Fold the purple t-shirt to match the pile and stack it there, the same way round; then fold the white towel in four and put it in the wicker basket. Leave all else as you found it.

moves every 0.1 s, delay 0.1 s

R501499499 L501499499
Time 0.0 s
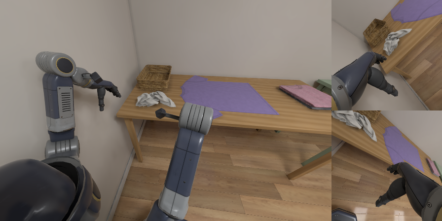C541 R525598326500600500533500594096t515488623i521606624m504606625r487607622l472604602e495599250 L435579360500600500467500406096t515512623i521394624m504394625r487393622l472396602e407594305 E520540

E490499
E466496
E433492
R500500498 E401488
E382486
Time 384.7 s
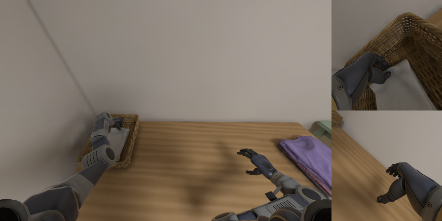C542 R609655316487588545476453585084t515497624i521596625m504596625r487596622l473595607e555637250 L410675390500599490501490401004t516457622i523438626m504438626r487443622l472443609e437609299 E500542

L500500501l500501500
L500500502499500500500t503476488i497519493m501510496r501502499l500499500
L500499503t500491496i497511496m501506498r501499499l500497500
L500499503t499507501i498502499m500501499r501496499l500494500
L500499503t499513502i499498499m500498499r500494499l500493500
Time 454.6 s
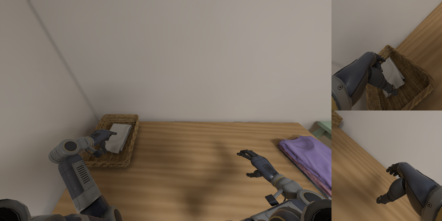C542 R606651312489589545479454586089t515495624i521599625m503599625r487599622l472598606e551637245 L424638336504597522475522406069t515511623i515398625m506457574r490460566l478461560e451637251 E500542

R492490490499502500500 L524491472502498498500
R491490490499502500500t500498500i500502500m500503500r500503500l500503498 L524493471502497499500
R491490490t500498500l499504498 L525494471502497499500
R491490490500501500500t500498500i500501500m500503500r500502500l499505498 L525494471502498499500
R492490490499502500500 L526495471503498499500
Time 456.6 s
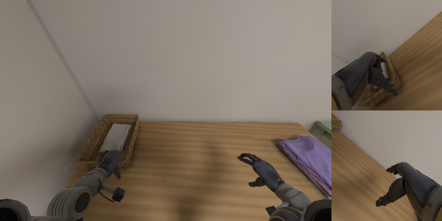C542 R595639301493591542486458589096t515488623i521601626m504606625r488606622l472603603e543635229 L452631306505595532486532406070t515512623i515399625m506457574r490460566l478461560e449620195 E500542

hold
hold
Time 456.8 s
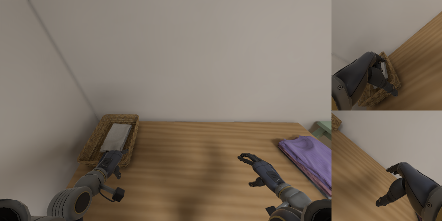C542 R595639301493591542486458589096t515488623i521601626m504606625r488606622l472603603e543635229 L452631306505595532486532406070t515512623i515399625m506457574r490460566l478461560e449620195 E500542

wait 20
Ri500504499
done
